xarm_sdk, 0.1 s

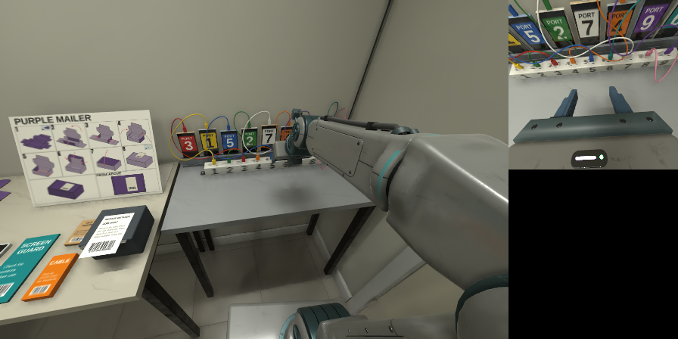R 487 31 139, 67 8 -74, 12 -99 0, 60. Head -2 38. Camera 10 147 464, 79 -3 -61, -3 -100 0
arm.set_servo_cartesian([486.8, 30.9, 138.9, -179.7, -42.1, 6.7])
arm.set_gripper_position(463)
head.move(-1.9, 37.8)

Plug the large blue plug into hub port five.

arm.set_servo_cartesian([458.3, 27.9, 176.4, -179.5, -38.1, 7.1])
